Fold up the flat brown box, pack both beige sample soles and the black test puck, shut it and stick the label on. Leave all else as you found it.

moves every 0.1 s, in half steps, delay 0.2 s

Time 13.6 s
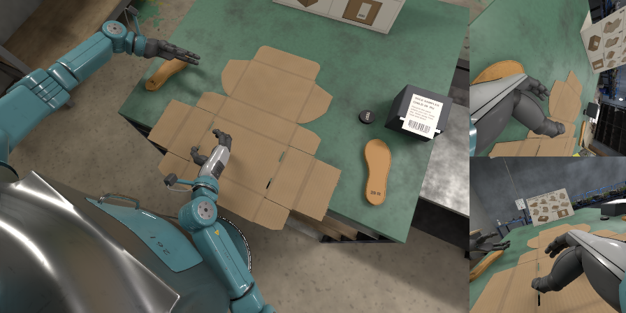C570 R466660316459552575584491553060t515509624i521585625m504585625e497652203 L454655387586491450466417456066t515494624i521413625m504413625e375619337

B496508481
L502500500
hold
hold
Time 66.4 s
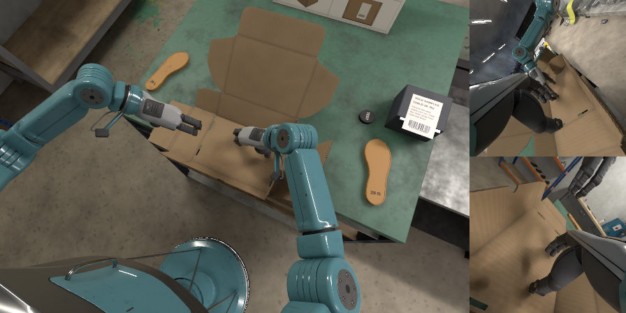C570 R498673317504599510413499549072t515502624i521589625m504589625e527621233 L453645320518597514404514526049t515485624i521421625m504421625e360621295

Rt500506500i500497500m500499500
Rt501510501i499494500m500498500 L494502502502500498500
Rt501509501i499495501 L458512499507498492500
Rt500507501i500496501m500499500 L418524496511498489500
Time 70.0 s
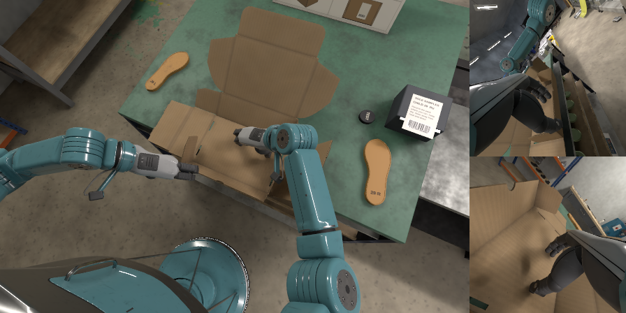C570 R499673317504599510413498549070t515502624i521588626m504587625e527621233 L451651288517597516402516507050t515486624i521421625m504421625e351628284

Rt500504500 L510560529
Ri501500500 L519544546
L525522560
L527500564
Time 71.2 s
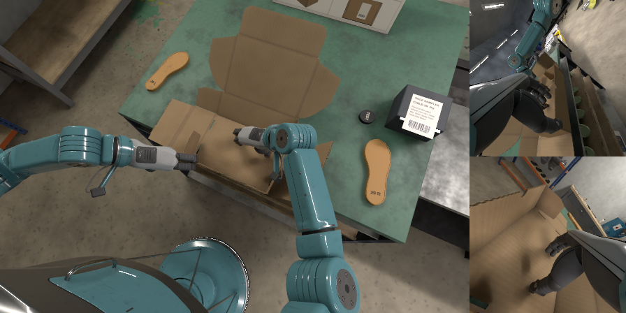C570 R499673317504599510413499550071t515502624i521588625m504589625e527621233 L452647296518597518402517505050t515486624i521421625m504420625e352625287

Rt500505500i500499500
Rt500504500
Rm500501500 L502502504
Ri501500500 L504502504
Rt501503501
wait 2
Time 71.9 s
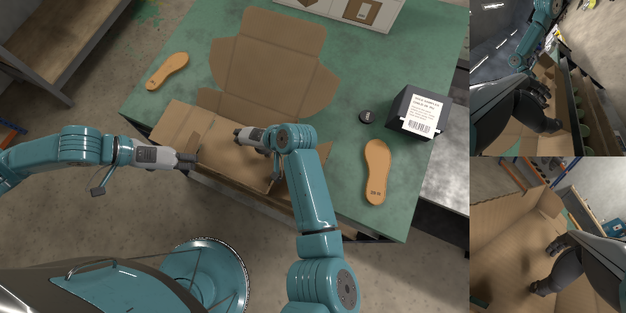C570 R499673317504599510413499550071t515502624i521589625m504589625e527621233 L452647297518597518402517505050t515486624i521421625m504420625e352626288

R502520496500500502500 L477502542492488495500
Rt500503500 L455502583485476489500
L448502600481470484500
L454500601481470484500
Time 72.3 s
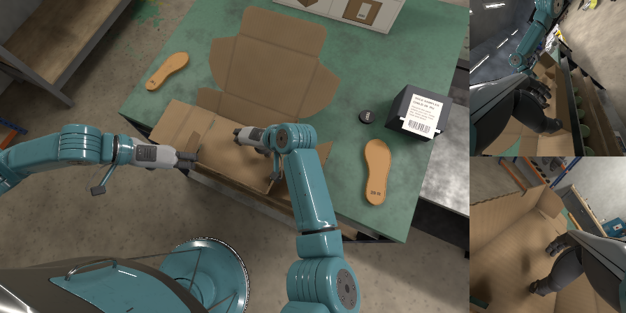C570 R499673317505599510413499550071t515502624i521589625m504589625e527621233 L449647302519597516402520499050t515486624i521421625m504420625e346623287

L462500599481470486500
L470502598481468486500e494498498
L479504589479468490500
L488508579477470492500
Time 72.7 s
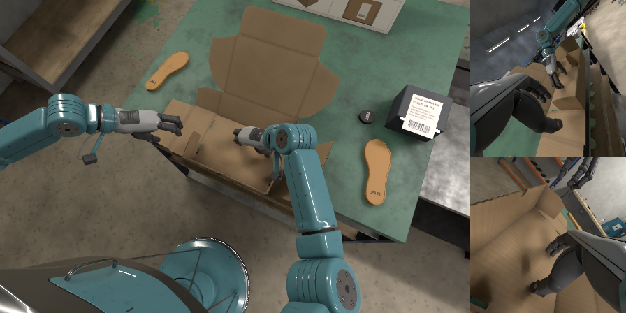C570 R499673317504599510413499550071t515502624i521589625m504589625e527621233 L440647323527596507407528474050t515486624i521421625m504420625e340619285

L492514576476472496500
L494522574476470498500
L496528572476470498500
L499532570476470498500
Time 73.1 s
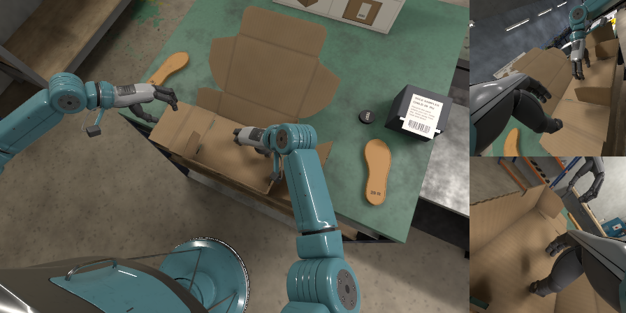C570 R499673317504599510413499550072t515502624i521588625m504589625e527621233 L438649339532595497417526450050t515486624i521421625m504420625e346621288

L505534569476472498500
L511538567476472498500
L523542570482478499500
L535548569488484501500
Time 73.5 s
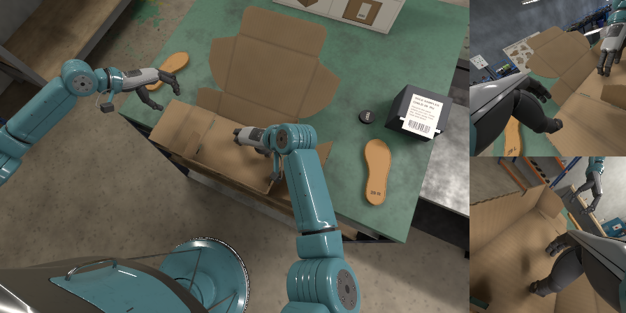C570 R499673317504599510413499550072t515502624i521588625m504589625e527621233 L438656353535593486430516430050t515486624i521421625m504420625e356622292

L552554558
L565554537
L570540499504502502500
L561524467508504503500
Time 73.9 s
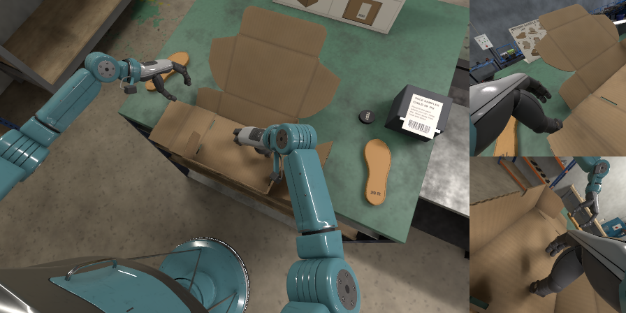C570 R499673317504599510413499550072t515502624i521588625m504589625e527621233 L446666365537591482437510423050t515486624i521421625m504420625e374622298

L521508439512506503500
L484498427514510505500
L471490432516516505500
L480486444518522503500
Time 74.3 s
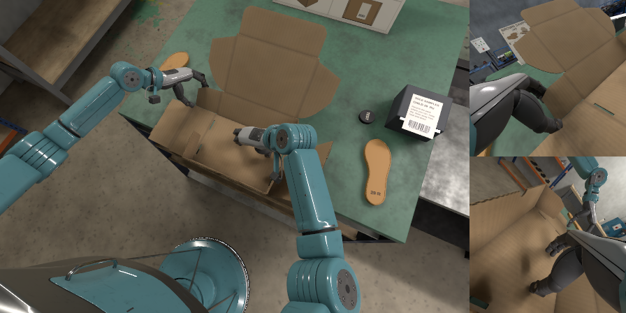C570 R499673317504599510413499550072t515502624i521589625m504589625e527621233 L454669357535593486434513426050t515486624i521420625m504420625e370627293

L497480458520528502500
L509476467522530502500
L518476475522532504500
L526482480522532504500
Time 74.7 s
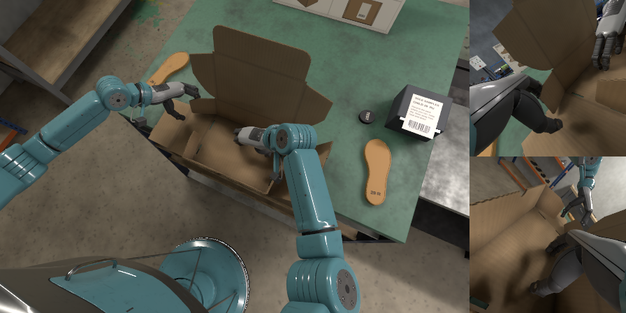C570 R499673317504599510413499550072t515502624i521588625m504589625e527621233 L451666346531595494423521440050t515486624i521420625m504420625e361628290

L534484481522532504500i501500500
L538490479522532506500
L541494483521532508500
L547502486521532508500
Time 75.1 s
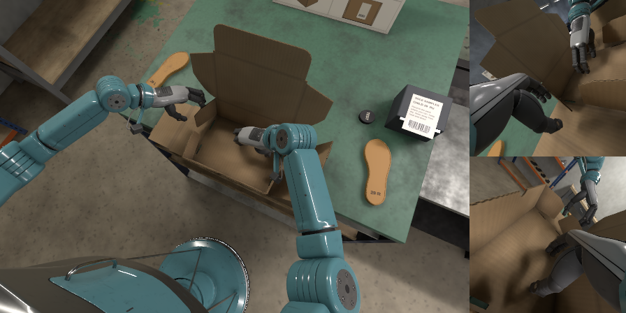C570 R499673317504599510413499550072t515502624i521588625m504589625e527621233 L456662342527596503411527463050t515486624i521422625m504420625e363626292

L553510494521530508500
L554516500521530510500
L550522508519530510500
L545524514519530510500
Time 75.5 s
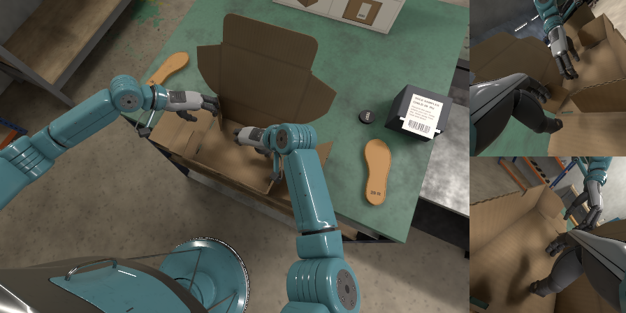C570 R499673317504599510413499550072t515502624i521588625m504589625e527621233 L466663339524596513404525488050t515486624i522421625m504421625e372625295

L543524519517524507500
L540514525516518505500
L525476518510510503500
L509434509
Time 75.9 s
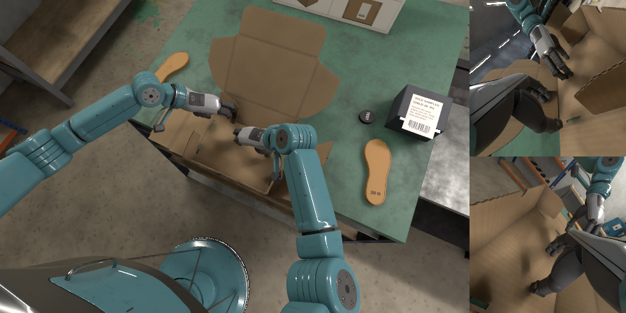C570 R499673317504599510413499550072t515502624i521588625m504589625e527621233 L475667342521595522402519510050t515486624i522421625m504421625e384623298

L500412504
L500408504
L500408502
L502414502e496460522
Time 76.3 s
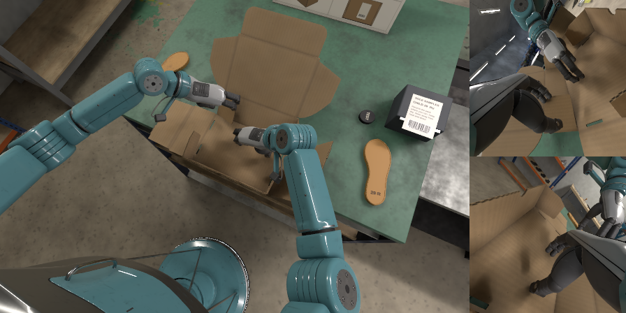C570 R499673317504599510413499550072t515502624i521588625m504589625e527621233 L477653344521595524403518514050t515486624i522421625m504420625e384617302

L502446502
hold
hold
hold
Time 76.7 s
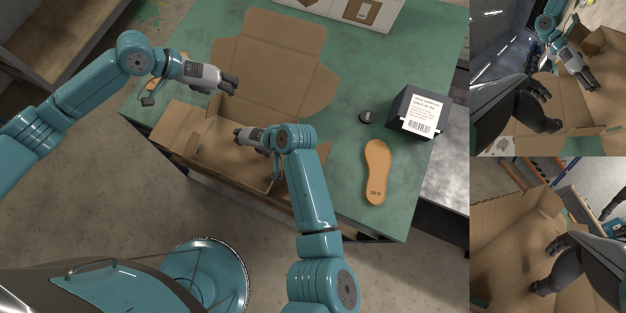C570 R499673317504599510413499550072t515502624i521589625m504589625e527621233 L477638344521595524403518514050t515486624i522421625m504420625e383612305

hold
hold
L491510513497510508500t500497500i500503500m500503500
L480520525493520515500t500492500i500508500m500508500
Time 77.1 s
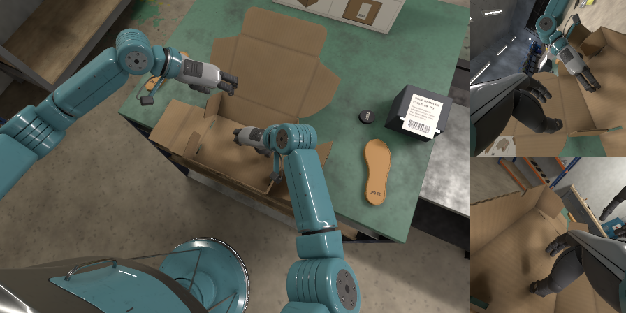C570 R499673317504599510413499550072t515502624i521589625m504589625e527621233 L477638344521595524403518514050t515486624i522421625m504420625e383612305

L478524528490526519500t500489500i500511500m500512500
L482528525490528519500t500492499i499505500m500502500
L488528523493526517500t500501500m500501500
L492530519493524517500t500498500i500502500m500503500
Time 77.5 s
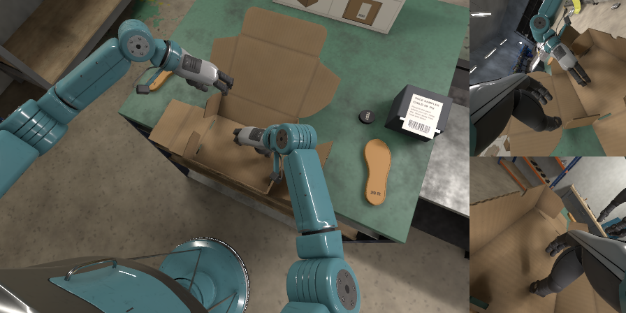C570 R499673317504599510413499550072t515502624i521589625m504589625e527621233 L473642348514598517404509527033t515477624i522430625m504429625e390606307

L499536516495518514500t501491498i500508498m500505499
L503544512497512508500t500499500i500502500m500502500
L503550510t500497500i500502500m500501500
L505550512500500502500t501489498i500507499m500505499
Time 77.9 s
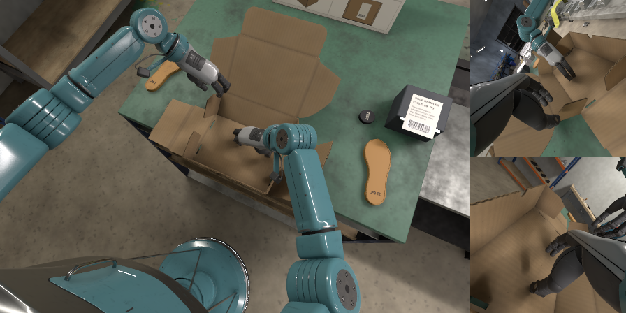C570 R499673317504599510413499550072t515502624i521589625m504589625e527621233 L471649351506599511409501542024t516472623i521435624m504432625e403600306

L505550510t500499500i500501500m500501500
L504536506t499503501i500497501e566464481
L502518504e545470487
hold
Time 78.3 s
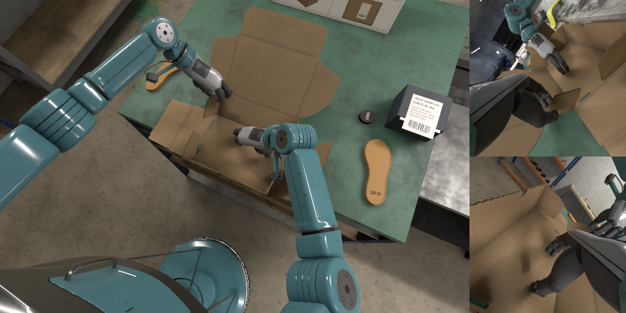C570 R499673317504599510413499550072t515502624i521589625m504589625e527621233 L472660353505599510410501543017t516468623i521437624m504434625e415596303

L500502502500500502500
hold
L500502502t500496500i500504500m500502501
L500504502t500494500i500506500m500504501
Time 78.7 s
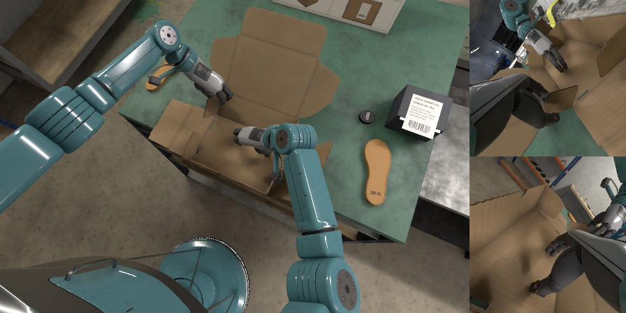C570 R499673317504599510413499550072t515502624i521589625m504589625e527621233 L472660353505599510410500543026t515473625i521433626m504433625e417594302

L500506500i500506500m500505500
Lt500495500i500506500m500506500
Lt500495500i500506500m500506500
Lt500495500i500507500m500506500
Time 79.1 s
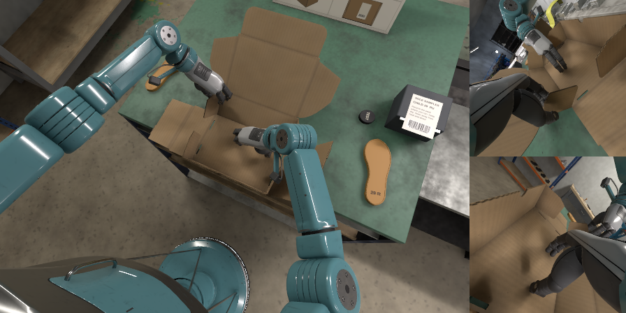C570 R499673317504599510413499550072t515502624i521589625m504589625e527621233 L472661353505599510410500543016t515468625i521438626m504437626e417595302

Lt500495500i500507500m500506500
Lt500495500i500507500m500506500
Lt500495499m500506499
Lt501493497i500507497m500503498
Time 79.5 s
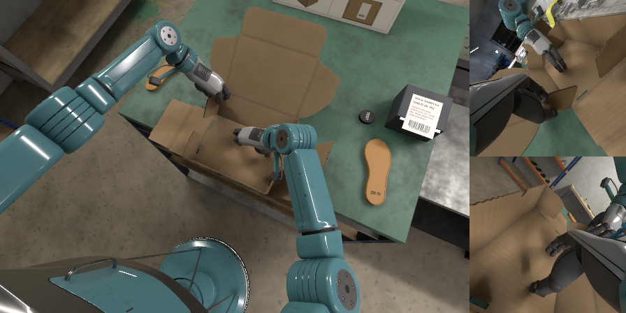C570 R499673317504599510413499550072t515502624i521589625m504589625e527621233 L472661353505599510410500543003t515463625i521446626m504444626e417595302

Lt502480492i499513494m501506496
Lt504468484i498519490m501509494
Lt505464481i497519489m501510494
Lt505463481i497521489m500510495
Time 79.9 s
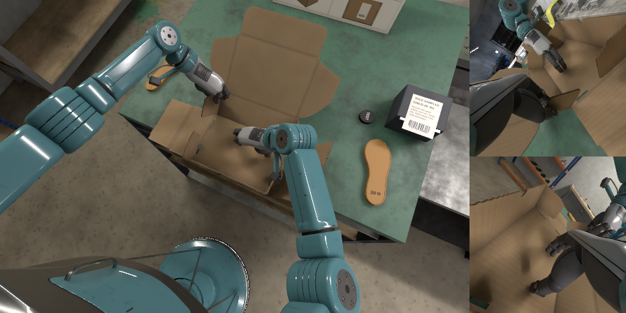C570 R499673317504599510413499550072t515502624i521589625m504589625e527621233 L472661352505599510410500543000t515463625i522451625m504447625e417595302

L502502506502500500500t505465482e488512503
L501502510506498498500i497523488e449542512
L498502500508498495500t505467483e410566517
L495504486510498495500
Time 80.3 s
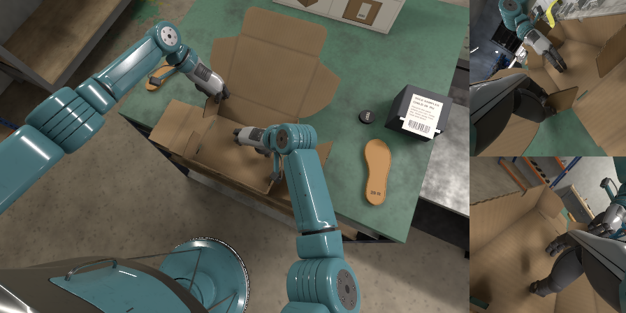C570 R499673317504599510413499550071t515502624i521589625m504589625e527621233 L472661353505599511410500543000t515460624i521449626m503447625e413598303

L493504481510498495500
L495506486510498495500
L493510483517496491500
L488512475523496488500e419554484
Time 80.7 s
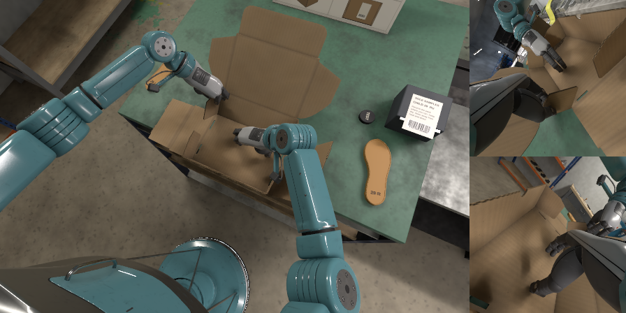C570 R499673317504599510413499550071t515502624i521589625m504589625e527621233 L471660351509598519409500541000t515460624i521449626m503447625e397609305

L485516467525496484500
L485518465525494484500
L488524475519496489500
L493528487508498495500
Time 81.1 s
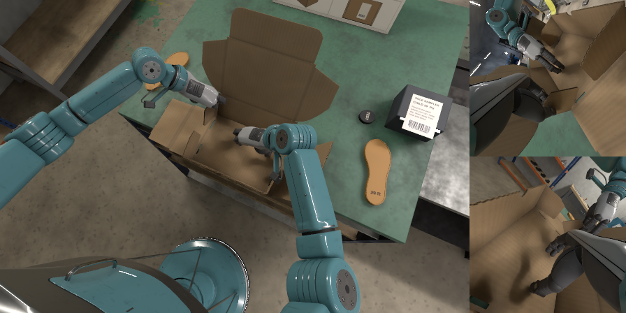C570 R499673317504599510413499550071t514502624i521589625m504589625e527621233 L470660346517592536408502538000t514460624i521449626m503447624e380619301

L496528496
hold
hold
hold
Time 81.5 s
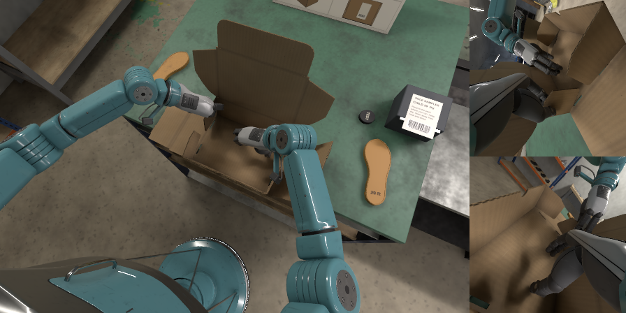C570 R499673317504599510413499550071t514502624i521589625m504589625e527621233 L469661344522587544407504537000t514460624i521449626m503448624e376621299

R502482496t501505501i500495501m500496500 L496524498498500504500
R502444496t502516500i500489500m500493499 L494524496
R502412502t502528498i500481499m500489499e528468502 L492524493500500502500
R502406502t503536493i500476496m500486498e528462506 L493522491
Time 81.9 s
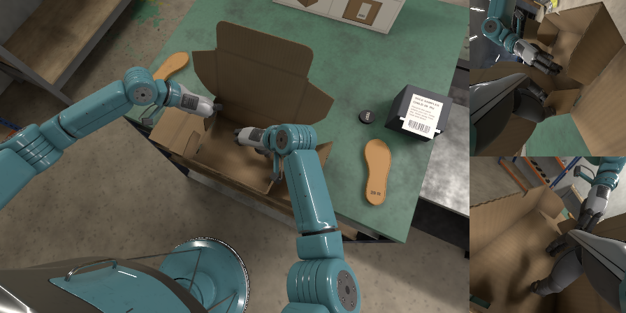C570 R499670316504599510413499550066t515506624i521586625m504587625e529620232 L469661344522587544407504537000t514460624i521449626m503448624e375621299

R506406498502502502500t499497500i501500500m500498501
R513410491504502504500t499487502i500507501m500500501 L496520496498500502500
R533420468507504509500i500511502
R539446459507506509500 L496520498498500504500
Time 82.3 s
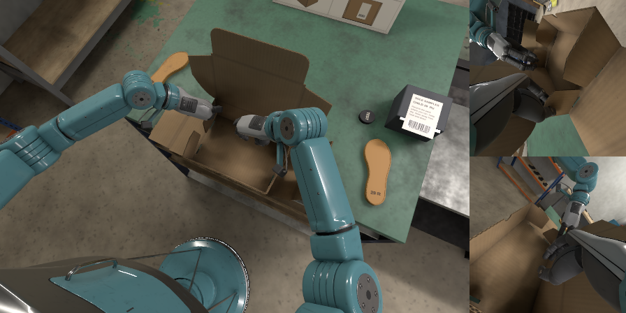C570 R500650316503599511414497551030t516528623i521570624m504577625e535613232 L468661342522586546407504537000t514460624i521449626m503448624e374622298

R526478474
hold
R500502504
R500500502500500500500 L500502502500500500500
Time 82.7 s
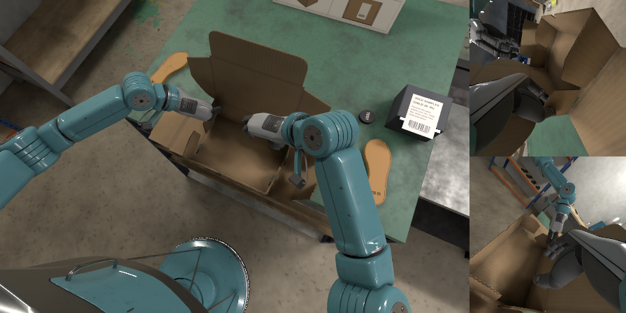C570 R505641310499599515415491553046t515516624i521577625m504578625e541613225 L468662342522586546407504537000t514460624i521449626m503448624e374622298

hold
hold
hold
Lt505467483i497524487m502512494
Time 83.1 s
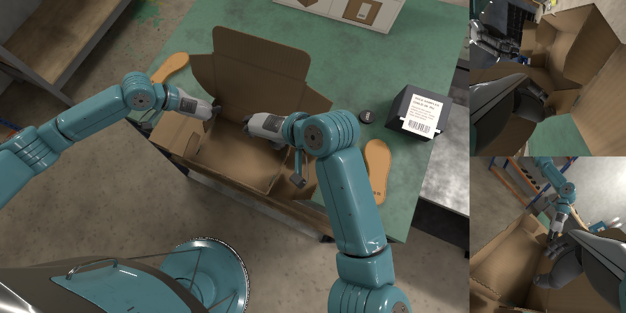C570 R505641310499599515415491553046t515516624i521577625m504578625e541613225 L468661342523585547407504537000t514460624i521449626m503447625e373622298

R507496492
R528478470504502502500 L500510500
R550462448508504507500 L500514500
R565460439510504507500 L498518498
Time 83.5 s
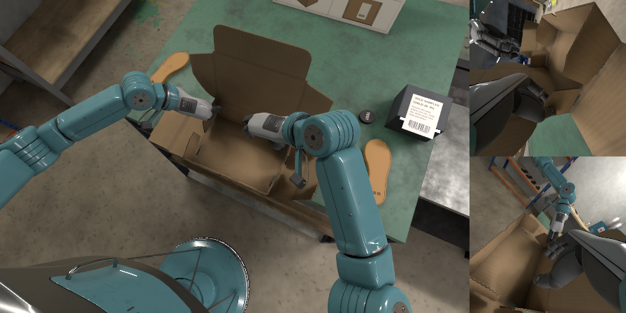C570 R506640309499599516415491553046t515516624i521577625m504578625e544613223 L468661343523585547407504537000t514460624i522449626m505447625e373622298

R569468439508504507500 L498520498
R575480444508506507500 L498522500
R580490448509506509500 L498524500
R586502453511504507500 L498524498502500500500
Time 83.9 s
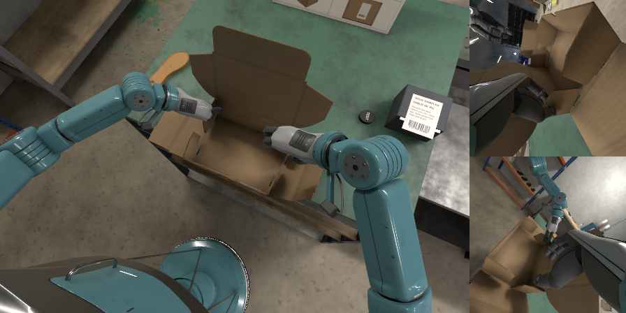C570 R519632296496597523418484555046t515516624i521577625m504578625e552612206 L468661342523585547407505537000t514460624i522449626m505448625e373622298

R585512459511504507500 L496526496508500499500
R585524463511506507500 L494528494508498499500
R583534462511506507500 L494526494508498499500
R581544464512506505500 L494526494508500499500
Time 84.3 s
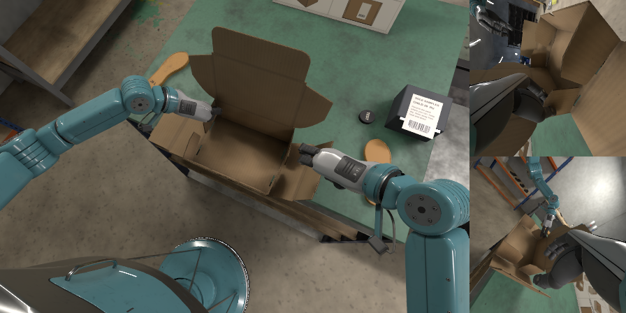C570 R537632286491595531421474556046t515516624i521577625m504578625e556613191 L468661342525582551407505537000t514460624i522449626m505448625e371624296

R568544471510504505500 L494524494506500500500
R539528485 L496524496502500502500
R514510497
L498520502
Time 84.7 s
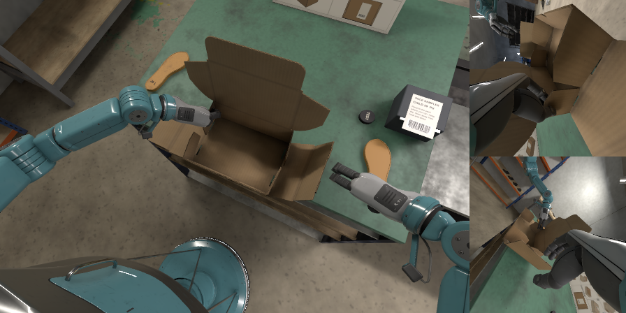C570 R552640279489591539425466556046t515516624i521577625m504578625e555614184 L467662340527578557407505537000t514460624i522449626m505448625e369626294

hold
R500502502
R500504502
R499528516503500508500
R497562538508498521500
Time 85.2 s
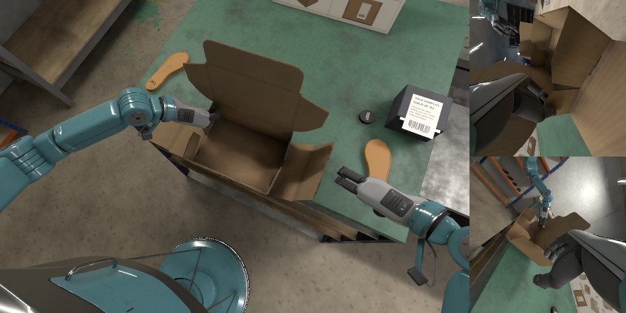C570 R552641279489591539424467556046t515516624i521577625m504578625e555614184 L467662340527578557407505537000t514460624i522449626m505448625e369626294

R486576545508494527500
R475566538506490525500
R459532533501490518500
R447492536497490512500e491502533
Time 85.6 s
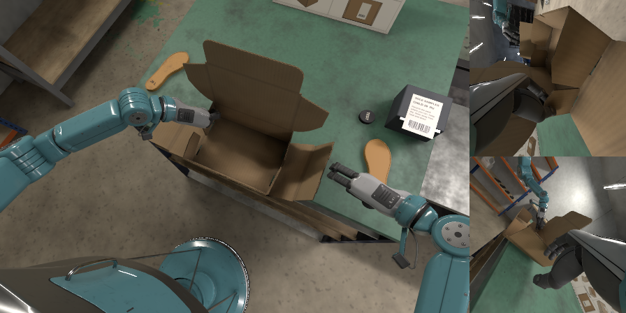C570 R549653286472586543429452551046t515516624i521577625m504578625e549622194 L467662340527578557407505537000t514460624i522449626m505448625e369626294

R439472539496492506500
R435472541494492506500
R434484543494488506500
R440494547494486506500
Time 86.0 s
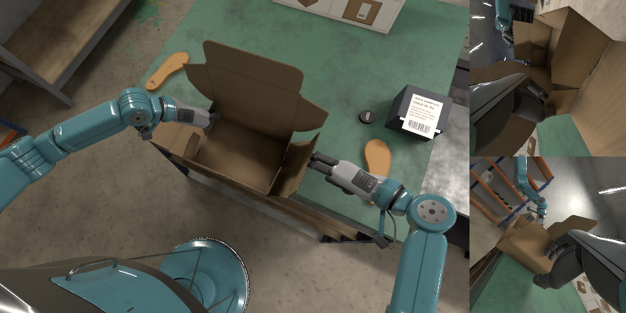C570 R536650294464585538429448548046t515516624i521577625m504577625e547623201 L467662340527578557407505537000t514460624i522449626m505448625e369626294

R444508546494486506500m499500501
R447522538494486504500
R450532528492490493500
R456536525491496483500m500500499
